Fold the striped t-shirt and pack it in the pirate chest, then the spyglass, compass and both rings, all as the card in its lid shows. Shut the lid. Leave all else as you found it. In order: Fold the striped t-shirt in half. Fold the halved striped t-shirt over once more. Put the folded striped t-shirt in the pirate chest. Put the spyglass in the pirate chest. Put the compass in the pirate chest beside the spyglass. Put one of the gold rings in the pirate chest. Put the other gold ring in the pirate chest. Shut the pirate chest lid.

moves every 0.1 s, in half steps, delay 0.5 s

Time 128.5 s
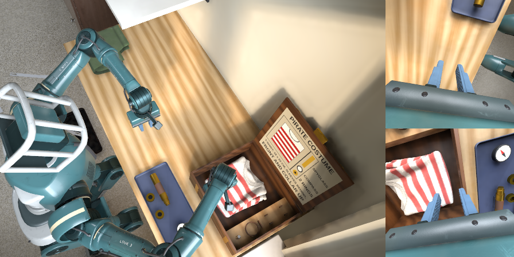C564 R534793327500600500412500452040e493736263 L466785388500600500412500452028e418731445

R498498499500492500500
R494496499498484499500
R489496499499474497500
R488496498499466497500
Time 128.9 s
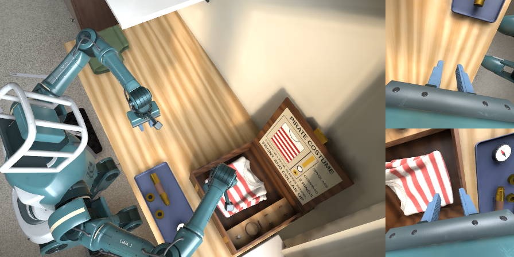C564 R534793326500600500412500452040e493736263 L467785388500600500412500452028e418731445

R486496497499464497500
R485496499496464498500
R485496499496464498500
R485496499499462497500
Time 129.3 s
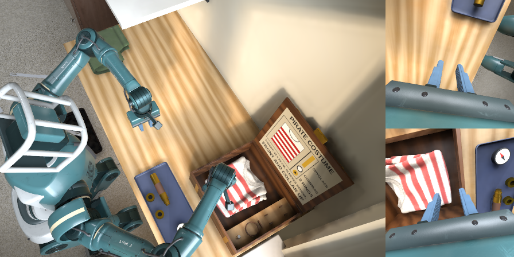C564 R533793326501600500416500445040e493736262 L467785388500600500412500452028e418731445

R483496498499462497500
R483498498499464497500
R482498500499464497500
R483498498499464497500
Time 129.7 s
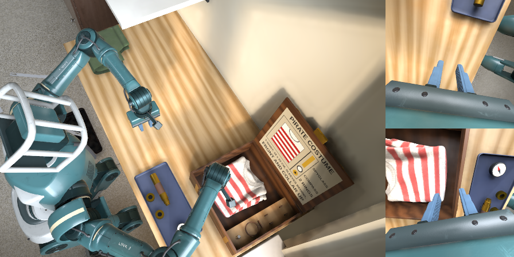C564 R530792326503600499434501425040e492736260 L467785388500600500412500452028e418731445

R483498498496462498500e493494492
R480500499496462498500
R480500499499464497500
R483500498499464497500
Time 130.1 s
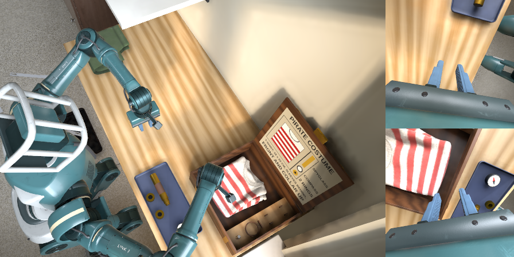C564 R527791325505600499457501410040e491737258 L467785388500600500412500452028e418731445

R482500500500464496500
R478500502502464496497
R478502502503464495500
R478502504503464495500
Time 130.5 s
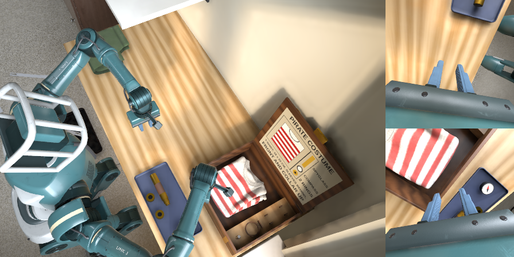C564 R523791325508600499484500401040e490737256 L467785388500600500412500452028e418731445

R477502506503464495500
R476504507505464496500
R476506507505464496500
R476506507503464495500
